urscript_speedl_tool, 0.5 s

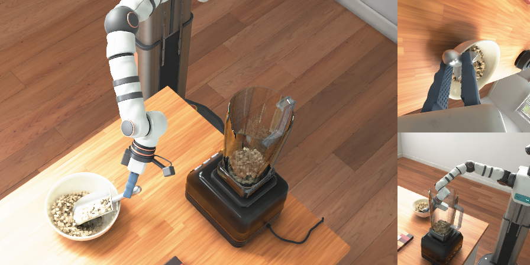R -71 1522 859, -26 83 -50, -13 -54 -83, 21. Camera 1661, 6 82 57, 100 -8 0

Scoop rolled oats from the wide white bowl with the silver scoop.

speedl(in_tool([0.035, -0.014, -0.010, 0.06, 0.08, 0.06]), a=5)
rq_move(255)
